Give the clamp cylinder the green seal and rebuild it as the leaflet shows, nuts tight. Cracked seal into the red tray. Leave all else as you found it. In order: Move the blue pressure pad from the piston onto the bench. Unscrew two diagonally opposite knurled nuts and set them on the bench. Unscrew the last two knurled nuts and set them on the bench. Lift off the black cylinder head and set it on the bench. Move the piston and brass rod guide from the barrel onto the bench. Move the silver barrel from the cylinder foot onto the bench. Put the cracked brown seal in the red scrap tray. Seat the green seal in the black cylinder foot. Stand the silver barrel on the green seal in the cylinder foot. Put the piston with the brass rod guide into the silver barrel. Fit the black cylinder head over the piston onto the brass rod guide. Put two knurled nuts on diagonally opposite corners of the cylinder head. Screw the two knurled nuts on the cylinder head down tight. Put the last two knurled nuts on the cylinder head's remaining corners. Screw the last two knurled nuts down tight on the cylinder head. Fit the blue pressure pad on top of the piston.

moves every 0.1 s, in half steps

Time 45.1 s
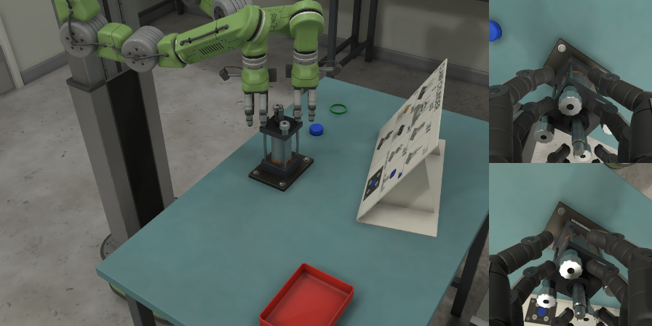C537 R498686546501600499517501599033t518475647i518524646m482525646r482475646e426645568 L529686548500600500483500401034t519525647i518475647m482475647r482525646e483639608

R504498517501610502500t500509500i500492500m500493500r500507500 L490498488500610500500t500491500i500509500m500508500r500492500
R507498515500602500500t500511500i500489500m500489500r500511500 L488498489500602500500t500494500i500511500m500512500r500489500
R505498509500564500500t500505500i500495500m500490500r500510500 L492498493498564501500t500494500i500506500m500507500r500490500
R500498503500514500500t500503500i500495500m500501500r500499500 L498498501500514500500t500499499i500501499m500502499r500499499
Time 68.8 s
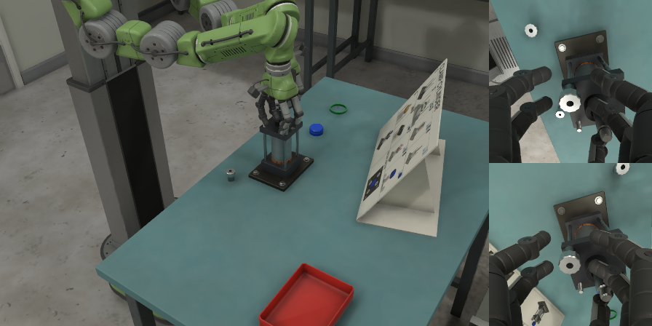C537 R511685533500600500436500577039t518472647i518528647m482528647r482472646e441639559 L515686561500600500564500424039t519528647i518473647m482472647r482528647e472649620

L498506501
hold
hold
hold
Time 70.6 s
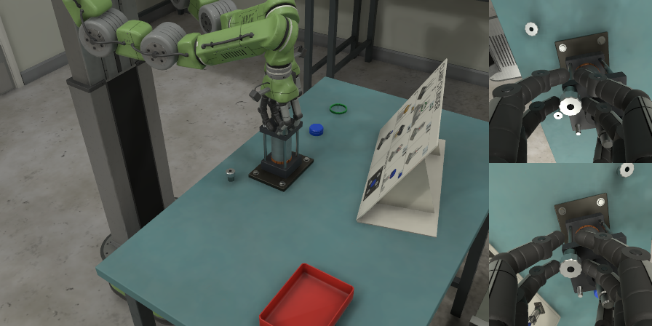C537 R512687533500600500432500573004t518489644i518509644m482518647r482481647e441640559 L515687561500600500568500426000t519508643i518495641m482482647r482519647e472648621

R500498500500486500500t500526483i500465474m500455468r500545468 L497498503500486500500t500478485i500530477m500545468r500454468
R500498500499478498500m500454467r500547467 L495496504499478498500t500478485i500530478m500547466r500453466
R502496499499470498500t500522485i500471478m500454466r500547467 L494496505499470498500m500547466
R503496497500458500500t500522485 L492496506500458500500i500530478
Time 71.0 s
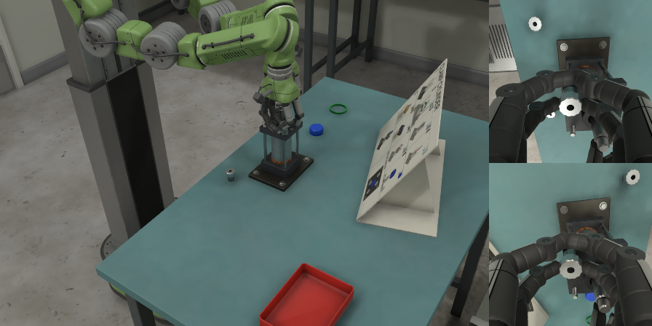C537 R512687533500600500422500562000t518494641i518503640m482517646r482482646e441639559 L514687562500600500578499437000t519506642i518497640m482483646r482518646e471650621

R503496495500444500500m500454467 L489496506500444500500r500453466
R507496492499424498500r500546467 L487496506500422500500
R507496492499412498500 L484496505500412500500
R504496492499438498500 L488496504500438500500
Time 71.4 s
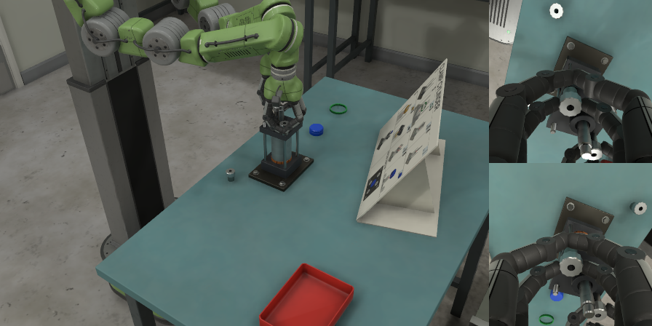C537 R514687533500600501401500517000t518494641i518503640m482517645r482483645e442636559 L512687563500600500599500484000t519506642i518497640m482483646r482518646e470652622

hold
R498494494499494498500
hold
hold
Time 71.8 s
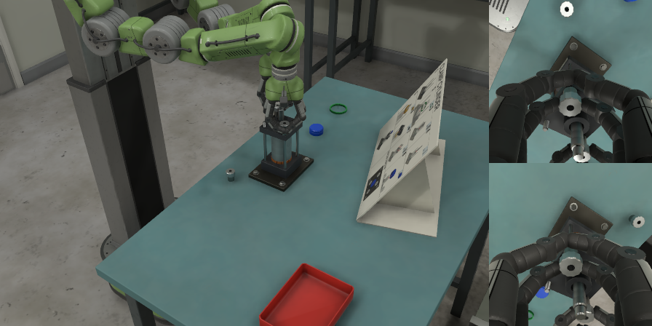C537 R515687532500600501400500505000t518494641i518503640m482517645r482483645e443635559 L512687563500600500600500494000t519506642i518497640m482483646r482518646e470652622

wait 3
Rt500520487i500472480m500456470r500543470 L497496503500498500500t500480487i500528480m500545469r500455469
R498496494500498500500t500509495i500486492m500470484r500530484 L497496503500496500500t500491495i500514492m500531483r500469483
Rt500491503i500509504m500494498r500506498 Lt500508503i500491504m500507497r500493497
R495496494499506498500t500487505i500517507m500503501r500497501 L498496501500508500500t500512505i500484507m500498501r500501501
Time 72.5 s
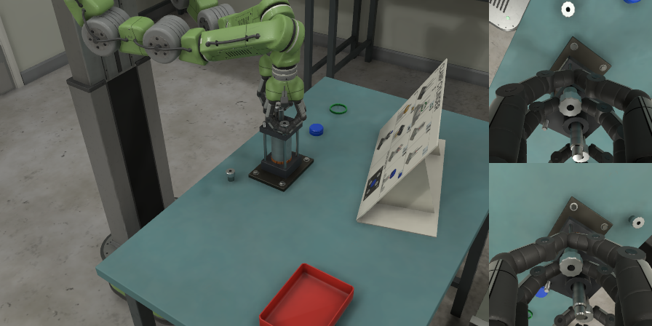C537 R515687532500600501400500504000t518491642i518504640m482518646r482483645e443635558 L512687563500600500600500496000t519509643i518496640m482482646r482519646e470652622

R489496496497548500500t500485504i500520506m500506501r500493501 L506498501500548500500t500514504i500480506m500494500r500505500
R484498500498590501500m500506501r500493501 L512498498500590500500t500510502m500494500r500505500
R482498507500610500500t500496501 L512500493500610500500i500493501m500495500
R483500508500604500500t500503500i500497500m500497500r500502500 L511498491499604498500t500496500i500503500m500503500r500497500
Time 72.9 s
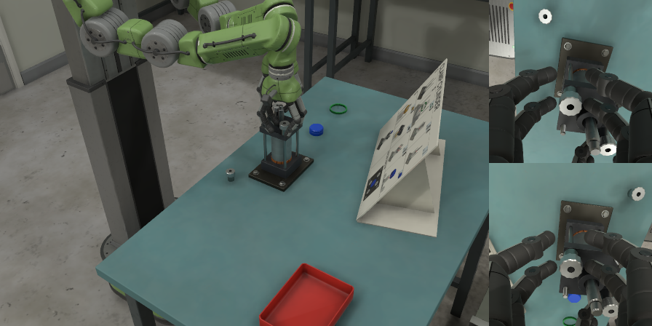C537 R513687532500600500417500555029t518477646i518523646m482524647r482476647e441638559 L514687562500600500583500445029t519523647i518478646m482476647r482524647e471649621

R491498508500564500500t500509500i500490500m500490500r500510500 L505498496499564498500t500490500i500510500m500510500r500490500
Rt500511500i500489500m500488500r500512500 Lt500490500i500511500m500512500r500488500
R497498503500498500500t500503499i500496498m500494498r500505498 L498498504500498500500t500497499i500506498m500506498r500494498
R498500501500492500500t500510494i500483491m500479489r500520490 L498500504500492500500t500489493i500519490m500522489r500477489
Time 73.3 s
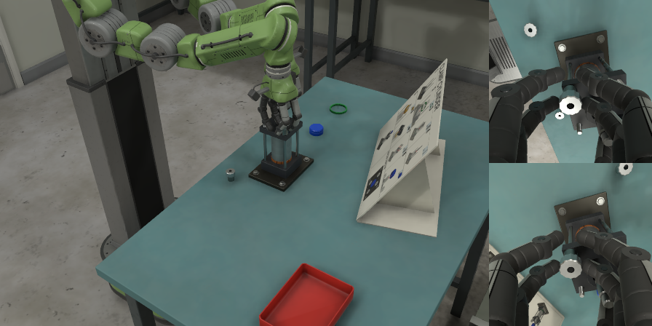C537 R511686533501600500434500576010t518487646i518513646m482519648r482480648e440640559 L515686561500600500565500424010t519513646i518487646m482481648r482520648e471648621

R500500500500488500500t500520487i500469480m500463477r500537478 L498500504500488500500t500478486i500531479m500537477r500462477
R500498500500484500500t500527482i500463472m500454466r500546467 L498498504500484500500t500474483i500535474m500544469r500454468
R502496499500476500500i500470477m500454466r500546467 L497496505499476498500t500477484m500546467r500453466
R502496499500468500500i500471479m500454467 L496496508499468498500i500530477
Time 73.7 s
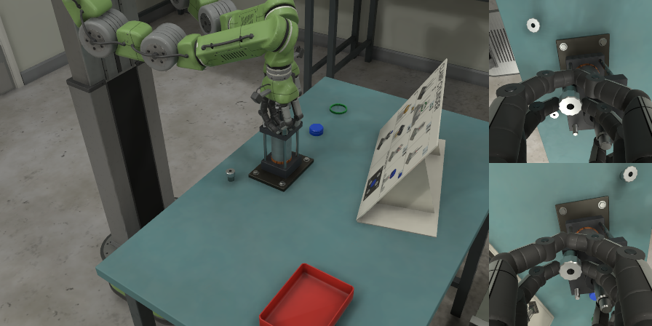C537 R512687533500600500428500569000t518493641i518502639m482517645r482482645e441640559 L514687561500600500572500430000t519507642i518498640m482483645r482518646e471649621

R504494499500458500500i500472479 L495496509500456500500m500546467
R506494498500446500500t500522486r500546468 L492496509500444500500t500477485
R509494498499424498500 L489496509500424500500
R512494498499414498500 L486496508500412500500
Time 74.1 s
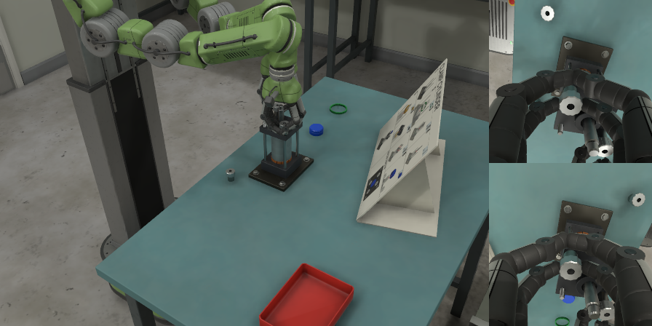C537 R513687531500600500405500531000t518493641i518502639m482517645r482482645e442637559 L513687562500600500595500467000t519507642i518497640m482483645r482518646e470651622

R508496501499442498500 L491496508500438500500r500453467
R503496503502476499500 L495496507
hold
L497496505500498500500
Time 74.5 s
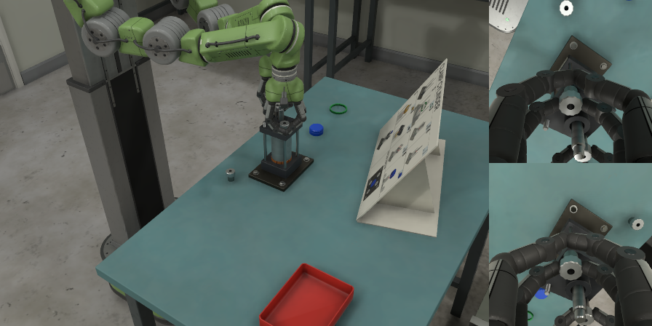C537 R515687531500600501400500505000t518493641i518502639m482517645r482483645e443635558 L512687562500600500600500494000t519507642i518497640m482483645r482518646e470652622

R497494503499502498500
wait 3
L499496506
hold
hold
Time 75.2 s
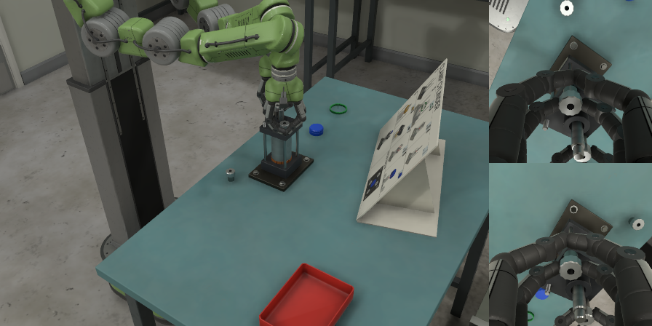C537 R515687531500600500400500505000t518493641i518502639m482517645r482482645e442635558 L512687562500600500600500494000t519507642i518497640m482483645r482518646e470652622

R504496505500472500500t500517490i500478486m500460475r500540476 L494496505500470500500t500482489i500524484m500539475r500459474
R509494505500426500500t500511494i500485492m500467482r500532483 L485496504500426500500t500488494i500517491m500532483r500466482
R513494507500396500500t500506498i500492497m500474488r500525489 L483496501500396500500t500493497i500510495m500525488r500473488
R514496512500390500500t500507497i500491496r500525488 L483496498500388500500
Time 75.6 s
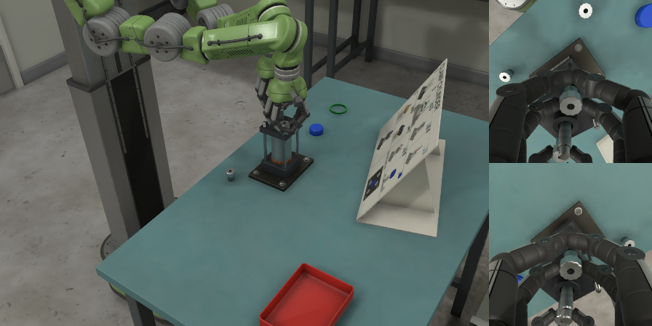C537 R517687532500600500408500461000t518492642i518503640m482518646r482482646e444632558 L510687562500600500593500538000t519508642i518497640m482483646r482518646e469652622

R509496511500418500500r500526488e512486498 L486496498500414500500i500511494r500473487e496490498
R502496506500462500500i500490495m500473487 L490496500500460500500t500491496
R498496504
hold
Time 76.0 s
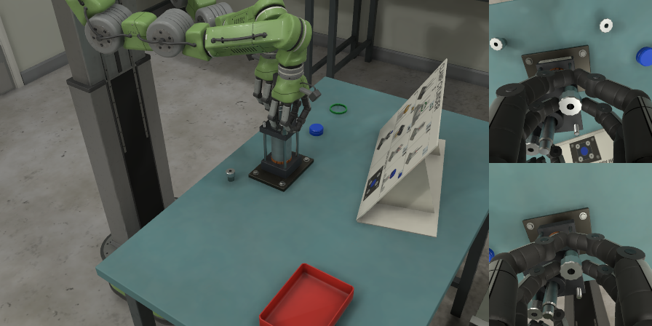C537 R518687533499600500429499430000t518492642i518503640m482518646r482482646e446630559 L509687561500600501572499570000t519508643i518497641m482482646r482518646e468651622

R497496503500500497500 Lt500491495
hold
hold
hold
